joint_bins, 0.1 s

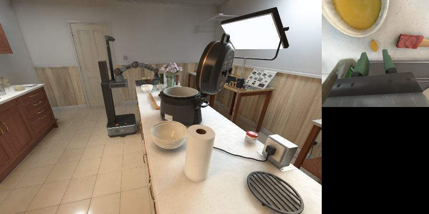R joints 22 63 48 0 68 59, 634 -236 50, 0 1 -100, -99 -16 0, 36. Torso joints 568. Base. Camera 204 -2320 545, 21 89 -40, 97 -24 -1

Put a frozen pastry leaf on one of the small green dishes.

128 130 127 128 127 129 97 128 128 128 128
